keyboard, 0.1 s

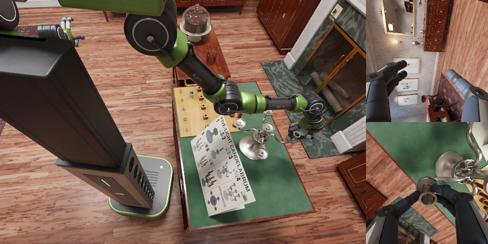R 573 798 428, -4 100 2, -90 -4 43, 19, tips 0 -19 144, 12 16 145, -12 19 146. L -559 584 925, -12 18 98, 2 98 -18, 80, tips 0 49 146, 12 -48 147, -12 -48 147. Base. Camera 1817, 2 85 53, 100 -2 0

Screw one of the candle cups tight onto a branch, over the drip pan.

R> d1 s1 e11 x15 thumb 0 1 0 index 0 -1 0
